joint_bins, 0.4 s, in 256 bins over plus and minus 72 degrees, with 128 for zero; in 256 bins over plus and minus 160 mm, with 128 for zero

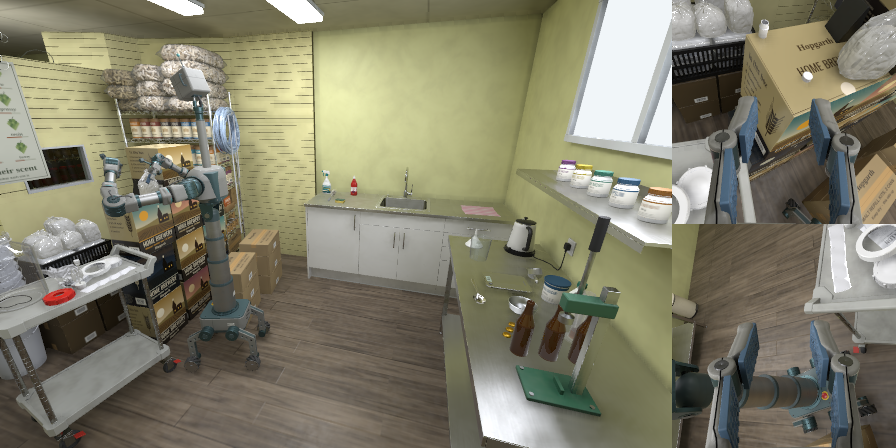R joints 66 47 -38 108 -60 81 2, 430 -113 455, -8 84 -54, 83 -25 -51, 40. L joints 80 45 -50 113 -99 63 29, 535 78 511, 56 -69 -47, -68 -70 21, 41. Torso joints 536. Base. Camera -791 1908 856, -2 -94 -34, -100 2 0

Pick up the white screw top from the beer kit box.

153 103 104 83 107 163 104 107 116 119 119 129 92 114 136 108 128 128 128 128
